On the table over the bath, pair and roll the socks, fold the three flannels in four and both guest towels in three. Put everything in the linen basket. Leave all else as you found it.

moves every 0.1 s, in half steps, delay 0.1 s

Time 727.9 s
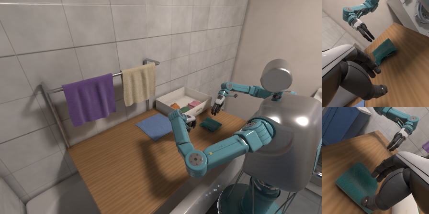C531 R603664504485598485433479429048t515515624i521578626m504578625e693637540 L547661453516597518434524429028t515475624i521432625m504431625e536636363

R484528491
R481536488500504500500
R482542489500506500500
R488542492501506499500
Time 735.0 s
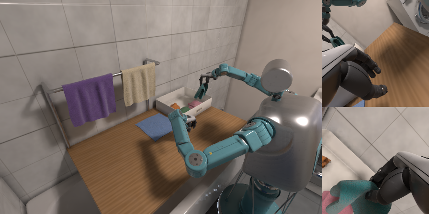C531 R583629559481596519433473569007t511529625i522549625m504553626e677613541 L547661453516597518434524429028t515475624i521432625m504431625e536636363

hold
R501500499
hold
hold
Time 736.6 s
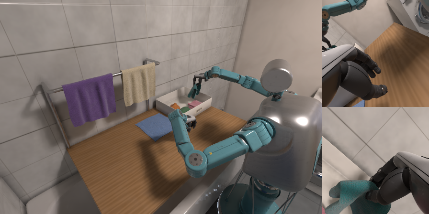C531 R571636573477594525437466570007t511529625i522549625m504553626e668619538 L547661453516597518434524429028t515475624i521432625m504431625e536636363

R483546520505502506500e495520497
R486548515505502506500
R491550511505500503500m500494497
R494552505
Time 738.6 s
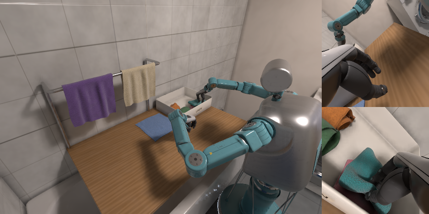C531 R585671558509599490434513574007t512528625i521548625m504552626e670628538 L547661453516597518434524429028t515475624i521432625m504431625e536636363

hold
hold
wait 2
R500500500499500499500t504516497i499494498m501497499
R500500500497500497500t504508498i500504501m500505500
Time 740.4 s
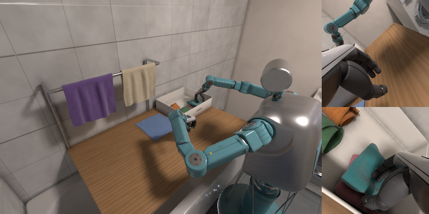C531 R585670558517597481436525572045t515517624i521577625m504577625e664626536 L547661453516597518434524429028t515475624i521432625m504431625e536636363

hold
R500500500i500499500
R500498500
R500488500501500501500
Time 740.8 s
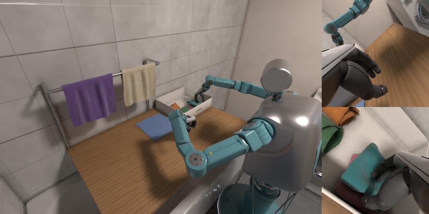C531 R585670558517597481436526572045t515517624i522576625m504577625e664626536 L547661453516597518434524429028t515475624i521432625m504431625e536636363

R500474500503500503500
R501458499505500503500
R503448497505500503500
R505442493507500507500e516472509
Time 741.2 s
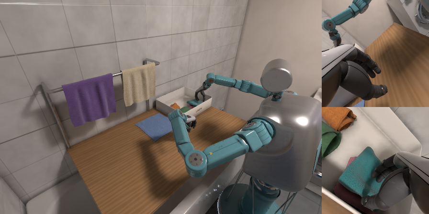C531 R585662558515598484435522573045t515517624i522576625m504577625e665622537 L547661453516597518434524429028t515475624i521432625m504431625e536636363

R506440492509500510500
R512440487513500512500
R515442481515498514500
R514450471515490514500
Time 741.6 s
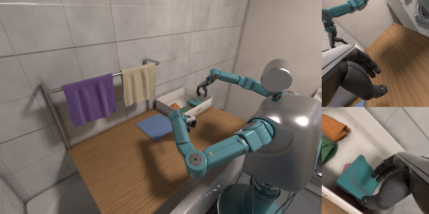C531 R587649555506600493434509574045t515517624i522576625m504577625e672618539 L547661453516597518434524429028t515475624i521432625m504431625e536636363

R508462461515484514500
R503474455512482513500
R498484456509484510500
R496492466505488506500
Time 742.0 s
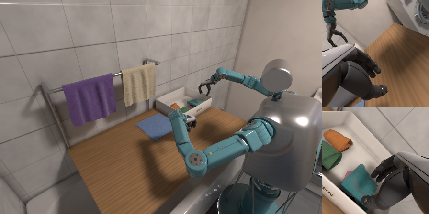C531 R588643547497600503425495566045t515517624i522576625m504577625e677618541 L547661453516597518434524429028t515475624i521432625m504431625e536636363

R496496474503492503500
R498498486
hold
hold
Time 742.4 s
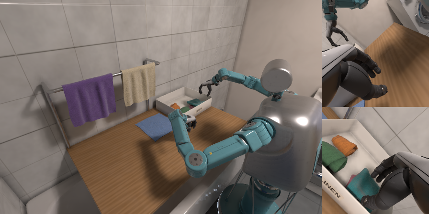C531 R587642543495600504423493563045t515517624i522576625m504577625e677618541 L547661453516597518434524429028t515475624i521432625m504431625e536636363

hold
B500502500
B499510500
B498521500
R497498497501500501500 B498531500
B497540499
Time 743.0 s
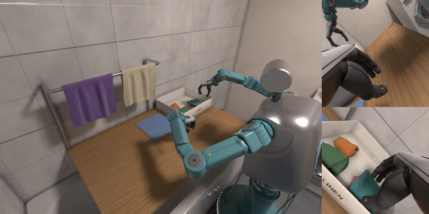C531 R583642539495600504423493563045t515517624i522576625m504577625e672618535 L543661449516597518434524429028t515475624i521432625m504431625e530636357

B496549499
R499500499 B496555499
B496560500
B495564500
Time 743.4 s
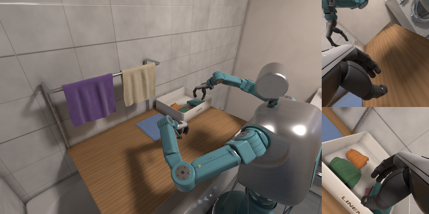C531 R568642523494600505423493563045t515517624i522576625m504577625e656618517 L528661433516597518433524429028t515475624i521432625m504431625e513636340

B495565499
B495565499
B495563499
B496559499
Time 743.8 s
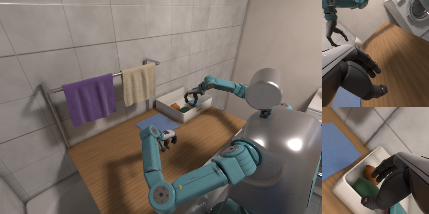C531 R548642502494600505423493563045t515517624i522576625m504577625e636618496 L507661412516597518433524430028t515475624i521432625m504431625e493636319

B496553499
B496546500
B497538500
B498529500
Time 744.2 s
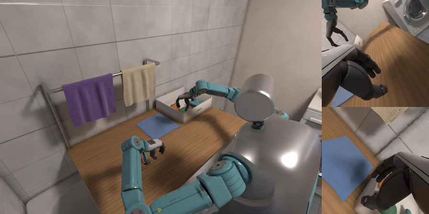C531 R532642485495600505423493564045t515517624i522576625m504577625e621618481 L492661395517597518433524430028t515475624i521432625m504431625e479636304

B499519500
B499508500
hold
hold
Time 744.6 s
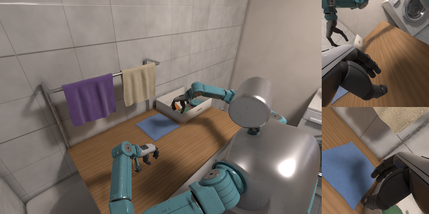C531 R528642480495600505423493564045t515517624i522576625m504577625e618618477 L487661390517597518433524430028t515475624i521432625m504431625e475636300

hold
hold
hold
hold
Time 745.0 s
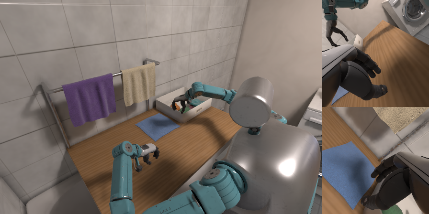C531 R528642480494600505423493564045t515517624i522576625m504577625e618618477 L487661391516597518433524430028t515475624i521432625m504431625e475636300

R497506503t500499500i500502500m500502500 L501500516499494501500t500505500i500496500m500496500
R494512505 L501500534497486503500t500510500i500490500m500490500
R492520509 L504502553496480501500
R491526511499498499500t500499500 L505502565496474501500
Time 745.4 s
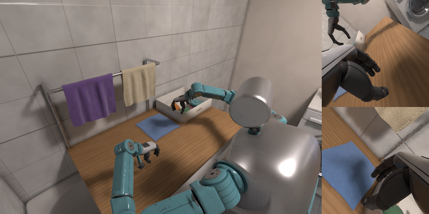C531 R527645482495600505423493564047t515516624i522578625m504578625e618619477 L488661397514598517439522424044t515483624i521423625m504423625e474637305

R491528511 L505504571494470503500
R492530512 L504504574494468505500
R492530512 L504506577494468505500
R491530514500498500500 L504508577494468503500
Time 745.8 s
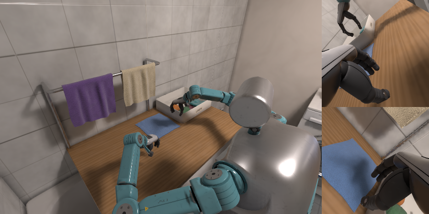C531 R525651484495600504423494563048t515515624i522578625m504579625e617623477 L488663413508599514458516411048t515485624i521422625m504421625e473639317

R491530514499498499500 L503508575494468503500
R494530514 L502508574494468505500
R495532512 L502508571496468504500
R497532511500498500500 L500510569494466503500
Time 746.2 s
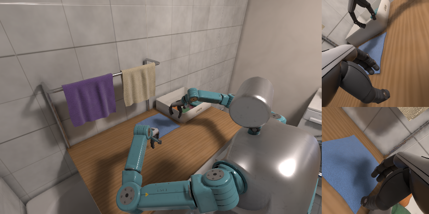C531 R524658487496600503422495562048t515515624i522578625m504579625e616626476 L489664429503599511479511403048t515485624i521422625m504421625e473640332

R497530511 L500512569494466503500
R496530514499500499500 L500514569496468501500
R496530514 L499516568497468500500
R498532513 L498518566496466501500
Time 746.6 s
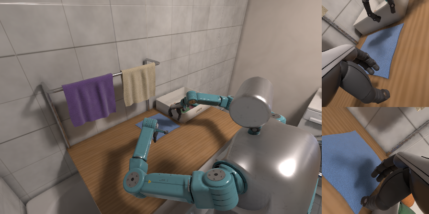C531 R523664490497600503422496562048t515515624i522578625m504579625e616629476 L489667443501600507503507400048t515485624i521422625m504421625e477641347

R499532511499500499500 L499520565496466501500
R501530513 L499520562496468501500
R499528511e501504499 L498520555497472500500
R501524510 L497520548497474500500
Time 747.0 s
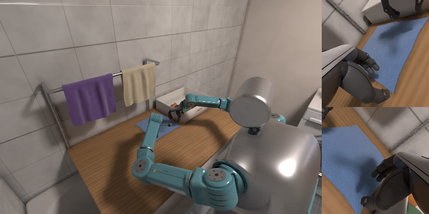C531 R523671492498600502421497562048t515515624i522578625m504579625e616631475 L489671456500600504526504404048t515485624i521422625m504421625e484640361

R501516507 L497514535499480501500
R501514504499500499500 L497510524499486501500
R500506503 L499506511
hold
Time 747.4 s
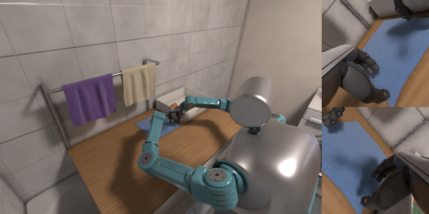C531 R523674493498600501421498562048t515515624i522578625m504579625e616632475 L488673462499600502537502407048t515485624i521422625m504421625e488640367

hold
R500506500 L497506503
R499514501 L494512505
R499522501 L491520505
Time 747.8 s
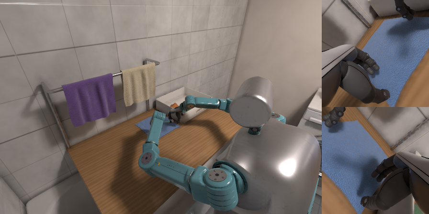C531 R523675494498600501422498562048t515515624i522578625m504579625e616632475 L488675463499600502537503407048t515485624i521422625m504421625e488640367

R500526500 L490526504
R500528500 L494530503
R501528501 L499530501e500508497
R500522500 L500522500
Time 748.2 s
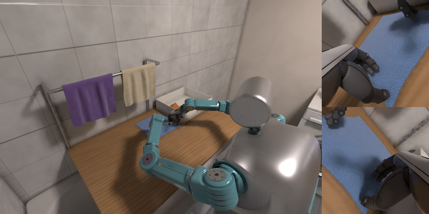C531 R523681494498600501421498562048t515515624i522578625m504579625e616635474 L487681463499600502536503407048t515485624i521422625m504421625e489642367

R500514500 L497514500
R500506500
hold
hold
R499502501t500503500i499497500m500497500 L499502501t500497500i500503500m500502500
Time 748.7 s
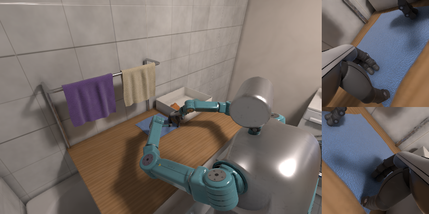C531 R523682494498600501421498562048t515515624i522578625m504579625e616636474 L486682463499600503537503407048t515485624i521422625m504421625e489643367

R497502503t500505500i499495500m500495500 L498502504t500495500i500505500m500504500
R496502504m500495500 L497502505t500495500i500505500m500504500
R496502504t500505500i500496500m500495500 L498502504t500495500i500505500m500504500
R496502504t500504500i500496500m500495500 L498502504t500496500i500505500m500504500
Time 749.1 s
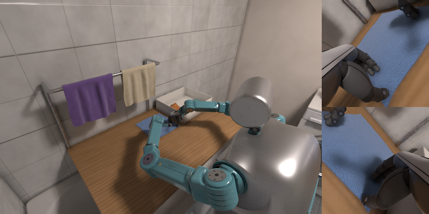C531 R522682494498600501421498562039t515519624i521573625m504573625e615636474 L486682464499600502537503407040t515481624i521427625m504426625e490642368

R496502504t500504500i500496500m500495500 L497502505t500496500i500505500m500504500
R496502504t500504500i500496500m500495500 L497502505t500496500i500506500m500504501
R496502504t500504500i500496500m500495500 L500502506t500495500i500506500m500504501
Rt500505500i500496500m500495500 L500502506t500495500i500506500m500505500
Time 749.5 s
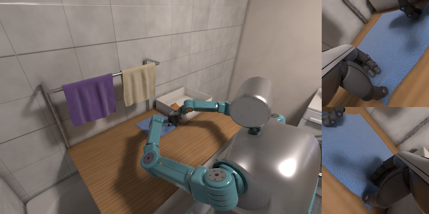C531 R521682495498600501421498562030t515523624i521568625m504568625e614636474 L486682465499600502537503407030t515477625i521433626m504430626e490642369

R497502503t500505500i500496500m500495500 L497502505t500495500i500506500m500506500
R496502504t500505500i500496500m500495500 L497502505t500495500i500506500m500506500
R496502504t500505500i500496500m500494500 L497502505t500495500i500507500m500505500
R496502504t500505500i500496500m500494500 L498502504t500495500i500507500m500506500
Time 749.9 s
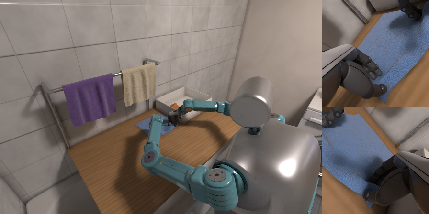C531 R520682495498600501421498562019t515528625i521563625m504562626e614636474 L485682466499600502537503407018t515472625i521440626m504437626e491642370

R496502504t500505500i500496500m500494500 L498502504t500495500i500508500m500506500
R496502504t500505499i500496500m500494499 L497502505t500494500i500508499m500506500
Rt500506499i500496500m500494499 Lt500494500i500509498m500506500
R498502504t500505500i500496500m500494500 L498502504t500493499i500508498m500506499
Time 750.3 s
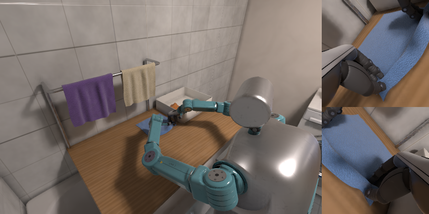C531 R520682496498600501421498562008t515534624i521557625m504555625e613636473 L485682467499600503537503407007t515468625i522447626m504444626e491641370

R497502505i500496500m500495500 L498502504t500497499m500507499
Rt500505500i500495500m500494500 L498504504m500506499
Ri500495500m500494499 Li499502499m500505500
Rt500503499i500494499 Lt501492498i499505498m500500499
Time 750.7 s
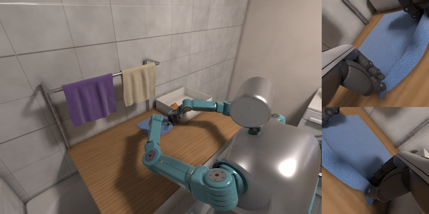C531 R519682497498600501421498562004t516534626i521554626m504551627e612636473 L485682468499600503537503407003t514469625i522451625m504451626e492641371

Ri500493499m500498499 Lt501487497i499507498m500500499
Rt500508498i500496499m501496498 Lt502485496i499508497m500501498
Rt500513497i500495498m501495498
R500504500t501516495i499494497m501494497
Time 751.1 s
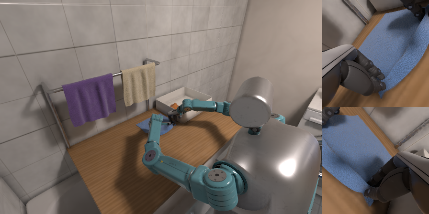C531 R519682497498600502421497562003t516532626i521551626m504550626e612636473 L485682468499600502537503407002t515467625i523451625m504450625e492641371

Rt501517495
R501502499 L500500500
R502496496501500501500 L500494497
R502488493 L503486495501500501500
R505480490503500503500 L505478490504500502500
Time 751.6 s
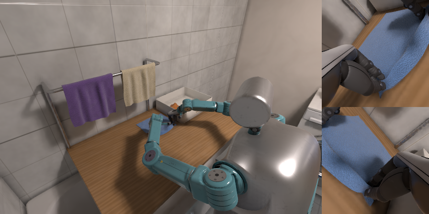C531 R519681496498600502421497562002t515533626i520550625m505550626e613635473 L485681467499600502537503407002t515467625i523451625m504449625e491641370

R505472488 L506472489504500502500
R505470488503500503500 L505472488504500502500
R503474489 L505472490
R503480492500500503500 L505480493
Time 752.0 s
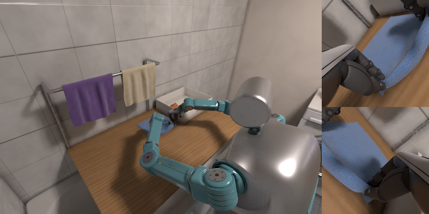C531 R520676494495600504422494562002t515533626i520550625m505550626e615634474 L486676465497600506537506407002t515467625i523451625m504449625e488640367

R502488496e505490503 L502488496
hold
hold
hold
